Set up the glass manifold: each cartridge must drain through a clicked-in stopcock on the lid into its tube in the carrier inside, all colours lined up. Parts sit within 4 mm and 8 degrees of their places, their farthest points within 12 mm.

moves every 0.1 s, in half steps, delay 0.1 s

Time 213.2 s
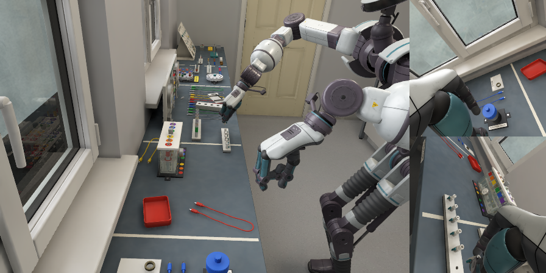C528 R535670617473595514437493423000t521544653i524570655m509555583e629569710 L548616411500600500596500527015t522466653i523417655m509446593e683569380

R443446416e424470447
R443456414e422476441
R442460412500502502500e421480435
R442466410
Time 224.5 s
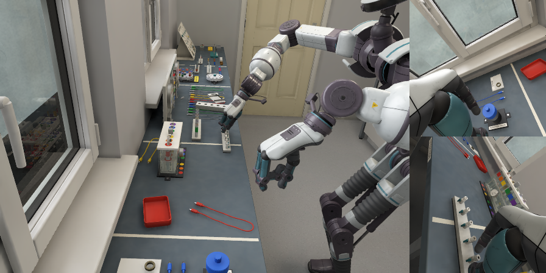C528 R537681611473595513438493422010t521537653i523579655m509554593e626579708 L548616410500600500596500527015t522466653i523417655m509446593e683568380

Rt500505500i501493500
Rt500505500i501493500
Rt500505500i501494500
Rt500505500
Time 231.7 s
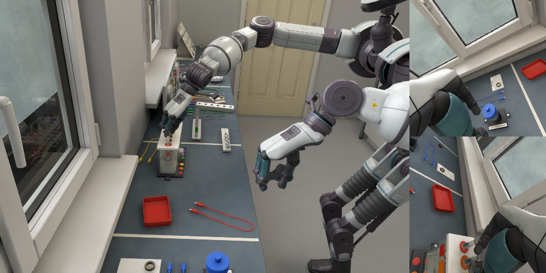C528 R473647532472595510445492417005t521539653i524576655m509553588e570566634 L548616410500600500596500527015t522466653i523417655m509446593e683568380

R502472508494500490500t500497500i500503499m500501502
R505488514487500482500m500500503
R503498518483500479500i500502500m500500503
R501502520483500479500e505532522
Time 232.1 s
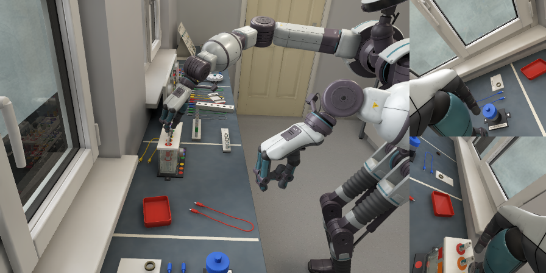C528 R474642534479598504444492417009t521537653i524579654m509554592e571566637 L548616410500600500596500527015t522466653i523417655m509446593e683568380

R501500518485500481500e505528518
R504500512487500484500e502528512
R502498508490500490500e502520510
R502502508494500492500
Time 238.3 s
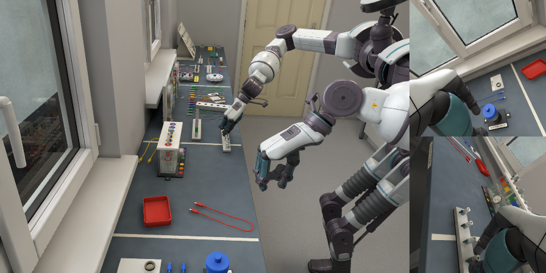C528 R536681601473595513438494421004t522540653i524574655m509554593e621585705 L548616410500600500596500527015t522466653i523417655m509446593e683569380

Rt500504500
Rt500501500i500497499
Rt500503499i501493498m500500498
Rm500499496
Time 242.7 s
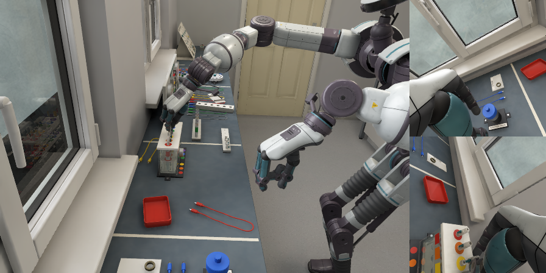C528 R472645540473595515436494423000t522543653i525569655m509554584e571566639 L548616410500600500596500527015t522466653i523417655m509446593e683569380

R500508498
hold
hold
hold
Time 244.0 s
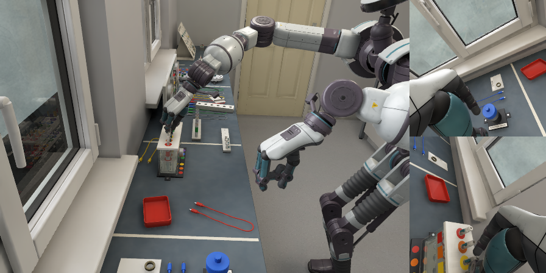C528 R473647540473595515436494423004t522539653i524573655m509554584e571566639 L548616410500600500596500527015t522466653i523417655m509446593e683569380

Rt500501500i499503500m500500507
R500492502m500500506
R502476502m500500503
R502470506496500496500t500498500i500503500m500500502
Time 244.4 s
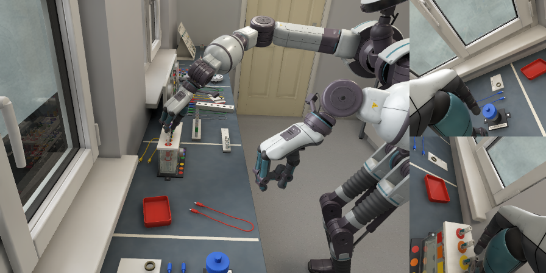C528 R473646540473595515436494423006t522539653i524576655m509554591e571566639 L548616410500600500596500527015t522466653i523417655m509446593e683569380

R504480512486500489500
R505494518479500481500t500498500m500501502
R503500522479500479500
R503500518481498483500
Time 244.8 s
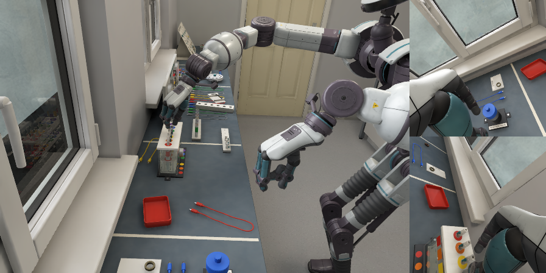C528 R474642542482598505435492424009t521537653i524579655m509554593e573567643 L548616410500600500596500527015t522466653i523417655m509446593e683569380

R505500514483498485500
R504502510486500489500e505520516
R504500508490500490500
hold
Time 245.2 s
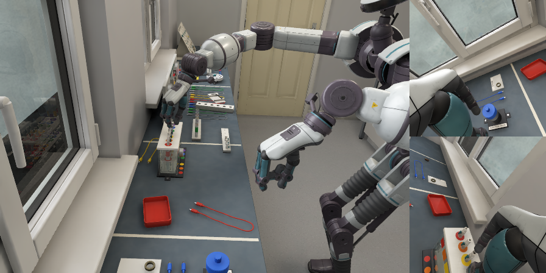C528 R475642544492599494435490425010t521537653i524579655m509555593e574573648 L548616410500600500596500527015t522466653i523417655m509446593e683569380

hold
hold
R498510502
R496518502
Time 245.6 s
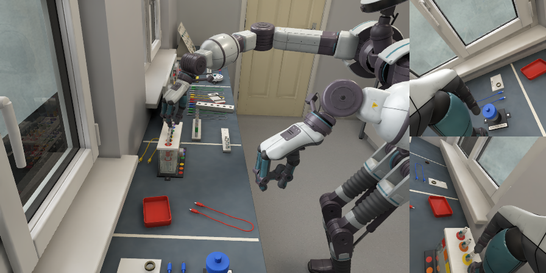C528 R475642545493600493435490425010t521537653i524579655m509555593e574574648 L548616410500600500596500527015t522466653i523417655m509446593e683569380

R496524502
R500530502
R500540502500500498500
R498550504i499502500
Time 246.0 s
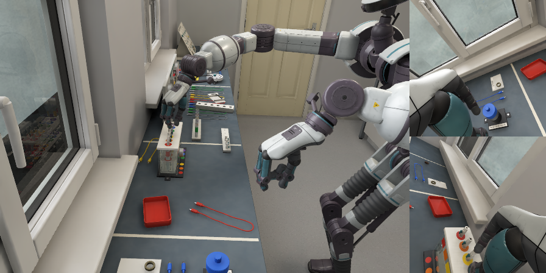C528 R475644545492599491435488425009t521537653i524578655m509555593e574576648 L549616410500600500596500527015t522466653i523417655m509446593e683569380

R498558504
R500564504i499503501
R500564504
Ri499504503
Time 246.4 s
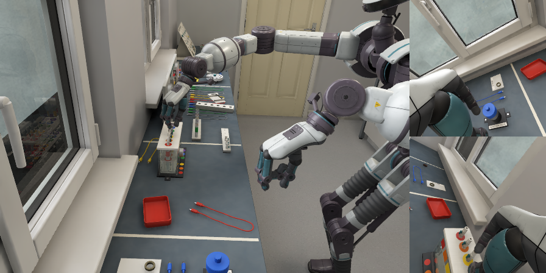C528 R475644545491599488435485425009t521537653i524578653m509555593e575578649 L549615410500600500596500527015t522466653i523417655m509446593e683569380

hold
Ri499505503
R498562504
R498546502i499506502e493496484
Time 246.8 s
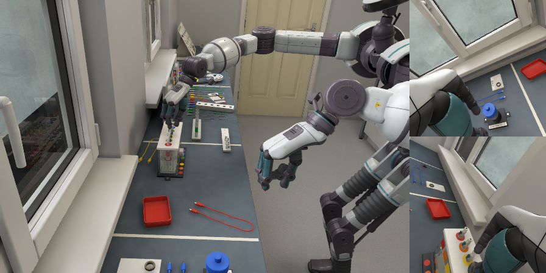C528 R475644545490599488435484426009t521537653i523577655m509555593e575579650 L550615410500600500596500527015t522466653i523417655m509446593e683569380

R498528502
R496500500i499506501
R502476504510500498500
R529468521510500502500e513452527
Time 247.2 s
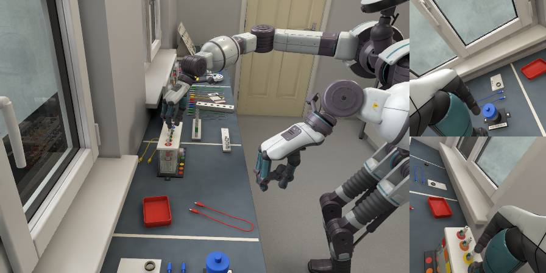C528 R475643545493599491435488425011t521537653i523582656m509555593e575576650 L548616410500600500596500527015t522466653i523417655m509446593e683569380

R560474544510500506500i500498499e526448557
R580506561510500506500i501496499e539464578
R585534563508500506500e541484578
R583550563508500506500
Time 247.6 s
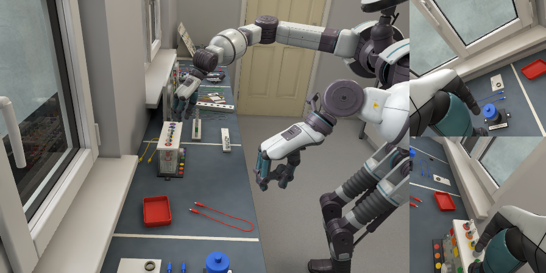C528 R488641555488599497435490424010t521537653i523581655m509555593e580568660 L549616410500600500596500527015t521466653i523417655m509446593e683569380

R578550561508500506500
R582556559508500506500
R582552559508500506500
R584550561508498506500e551520564
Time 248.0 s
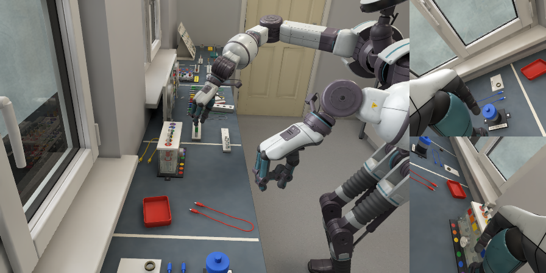C528 R504652568483598503436491424010t521537653i523580655m509555593e590569676 L548616410500600500596500527015t522466653i523417655m509446593e683569380

R582552561506498506500e555522564
R580554561506500504500
R578552559508500504500
R572546553508500506500
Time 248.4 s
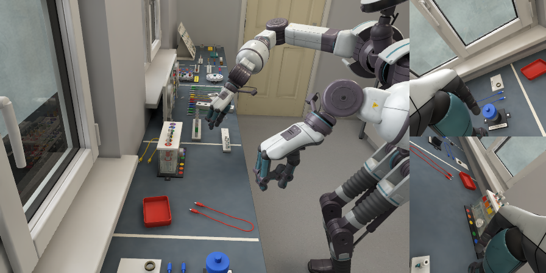C528 R522662581478597508436492423010t521537653i523580655m509555593e602574690 L548616410500600500596500527015t522466653i523417655m509446593e683569380

R566542547506500506500
R554538538506500504500
R541534528506500502500
R523528517504500502500
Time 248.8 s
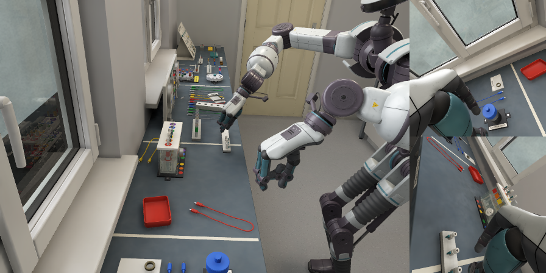C528 R535670590474596512437493423010t521537653i523580655m509555593e613582700 L548616410500600500596500527015t522466653i523417655m509446593e683569380

R510526508e506508504
hold
R500506500
hold
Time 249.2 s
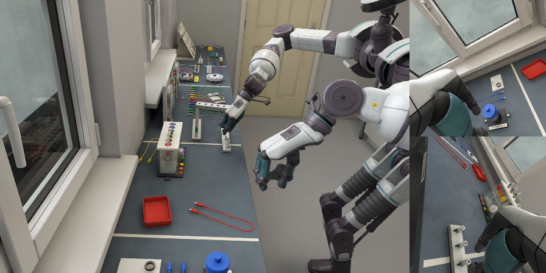C528 R537674592473595514437493423010t521537653i523580655m509555593e615584701 L548616410500600500596500527015t522466653i523417655m509446593e683569380

hold
R500506500500496500500
R498512502500492500500
R498520502
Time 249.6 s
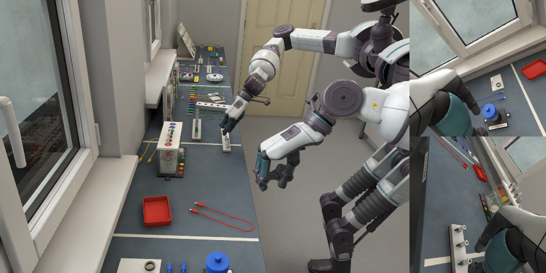C528 R537675592473595513438493421010t521537653i523580655m509555593e615584701 L548616410500600500596500527015t522466653i523417655m509446593e683569380

R500526502
R502528500
R500522500
R498512500
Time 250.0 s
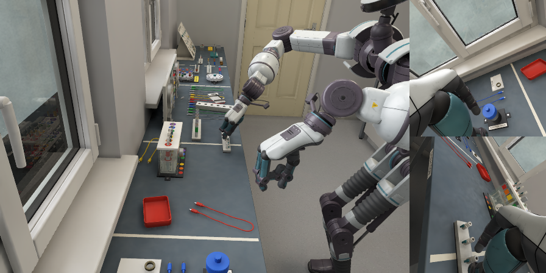C528 R537680592473595513440493421010t521537653i523580655m509555593e615586701 L548616410500600500596500527015t522466653i523417655m509446593e683569380

hold
hold
Rt500502500i500498500
Rt500505500i500494500
hold
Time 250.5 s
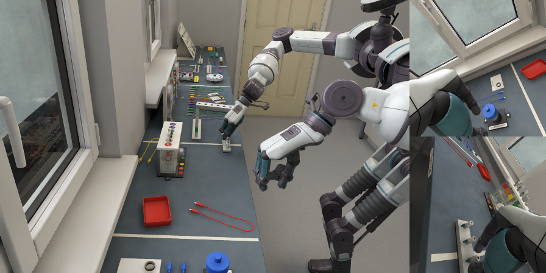C528 R536681592473595513440493421009t522538653i523579655m509555593e615587701 L548616410500600500596500527015t522466653i523417655m509446593e683569380

Rt500505500i501494500
Rt500505500i501495500
Rt500501500i500498500
Rt500504498i501495498m500499498
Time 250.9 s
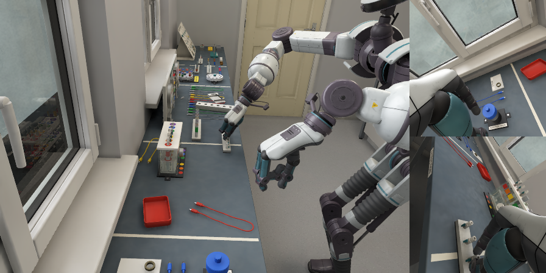C528 R536681592473595513440493421000t522544654i524572655m509555593e615587701 L548616410500600500596500527015t522466653i523417655m509446593e683569380

Rt500504498i501495498m500499496
hold
Rt500504499m500500496
Rm500500496
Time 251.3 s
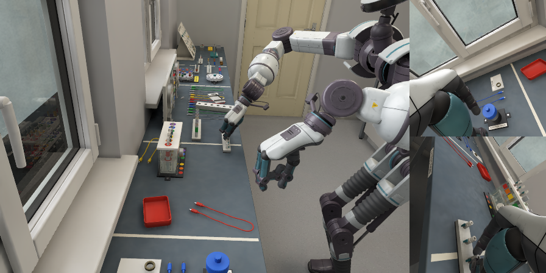C528 R536681592473595513440493421000t522544653i525571655m509554589e615587701 L548616410500600500596500527015t522466653i523417655m509446593e683569380

Rm500500496
hold
Ri500496499m500501498
R500488498
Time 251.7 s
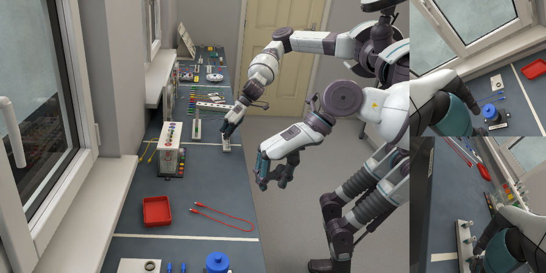C528 R536681592473595513440493421000t521544653i525571655m509554585e615587701 L548616410500600500596500527015t522466653i523417655m509446593e683569380

R500476498t501505499
R496460498m500500499
R490448494e492462498
R469434481e473452483
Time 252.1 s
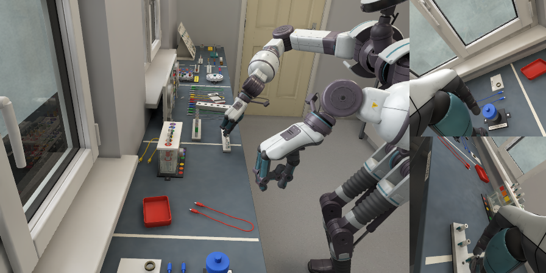C528 R536675592473595513440493421000t522545653i524571655m509555584e615585701 L548616410500600500596500527015t522466653i523417655m509446593e683569380

R449430466e457454468
R430432455500502498500e446454458
R422440453e440458446
R418446449e440462442
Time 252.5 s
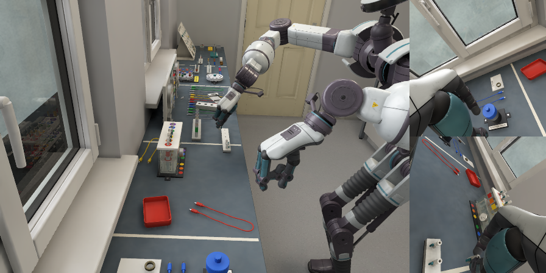C528 R524661585473596513439494421000t522545653i524571655m509555583e608575696 L548616410500600500596500527015t522466653i523417655m509446593e683569380

R418450447500502502500e441468438
R416456447
R414458447
R412462445
